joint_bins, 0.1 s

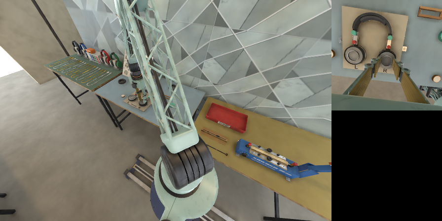R joints 35 44 114 0 22 56, 606 -400 75, 0 0 -100, -100 1 0, 46. Torso joints 205. Base. Camera 20 143 792, 34 -57 -75, -86 -52 0

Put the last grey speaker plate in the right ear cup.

128 129 128 128 127 128 61 128 128 128 128
